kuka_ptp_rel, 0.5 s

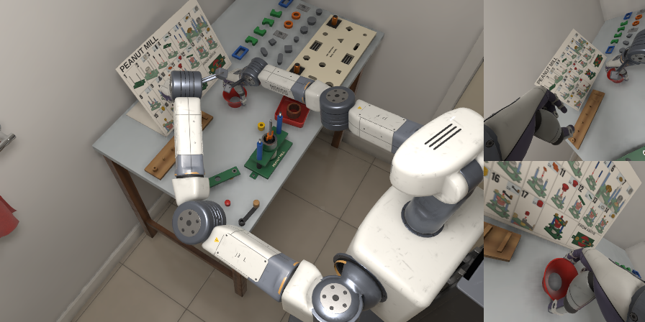R joints 75 5 -89 8 76 -40 19, 815 -234 42, 0 0 -100, 99 -15 0, 82, tips 15 -3 124, 24 97 125, 6 91 126, -10 40 66, -21 39 60. L joints 82 11 -54 62 51 -81 21, 727 45 303, 0 1 -100, -94 33 0, 15, tips 15 -25 125, 15 -68 125, 6 -43 74, -10 -40 66, -21 -40 59. Torso joints 743. Base. Camera 45 480 1268, 38 -36 -85, -71 -70 -2

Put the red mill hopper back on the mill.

R: PTP_REL {A1 0.00, A2 -0.10, A3 0.04, A4 -0.18, A5 0.04, A6 0.02, A7 -0.12}
R: GRIP(63.0)
R: SET_thumb({thumb_x 0.0, thumb_y 13.4, thumb_z 1.2})
R: SET_index({index_x -0.8, index_y -10.2, index_z 0.5})
R: SET_middle({middle_x 0.0, middle_y -3.2, middle_z 0.1})
R: SET_ring({ring_x 0.2, ring_y -0.1, ring_z -5.2})
R: SET_little({little_x 0.6, little_y 1.0, little_z -4.9})
L: GRIP(15.6)
